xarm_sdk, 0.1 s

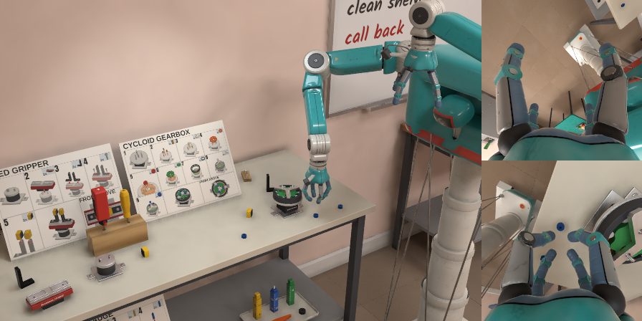R 381 -322 81, 0 -1 -100, -32 -95 1, 30, tips 0 -22 123, 21 0 123, 0 21 123, -22 0 122. L 409 93 607, 0 0 -100, 0 -100 0, 126, tips 0 73 123, 73 0 123, 0 -73 123, -73 0 123. Base. Camera 1551 1070 1151, -47 -76 -45, -85 53 -1
right.set_servo_cartesian([381.0, -321.7, 81.4, 179.7, 0.1, -18.6])
right.set_gripper_position(204)
right.move_thumb(0.0, -22.4, 123.1)
right.move_index(21.2, 0.0, 122.6)
right.move_middle(0.0, 21.3, 122.6)
right.move_ring(-21.6, 0.0, 122.4)
left.set_servo_cartesian([409.1, 92.6, 607.3, -180.0, 0.1, 0.0])
left.set_gripper_position(850)
left.move_thumb(0.0, 72.7, 123.1)
left.move_index(72.8, 0.0, 123.1)
left.move_middle(0.0, -72.8, 123.1)
left.move_ring(-72.8, 0.0, 123.1)
base.move(0.0, 0.0, 0.0)

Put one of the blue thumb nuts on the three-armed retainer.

right.set_servo_cartesian([379.8, -319.6, 66.0, 180.1, -0.1, -16.1])
right.set_gripper_position(207)
right.move_thumb(0.0, -22.4, 122.6)
right.move_index(22.0, 0.0, 122.8)
right.move_middle(0.0, 22.1, 122.8)
right.move_ring(-22.3, 0.0, 122.6)
left.set_servo_cartesian([409.0, 92.5, 607.1, -180.0, 0.1, 0.0])
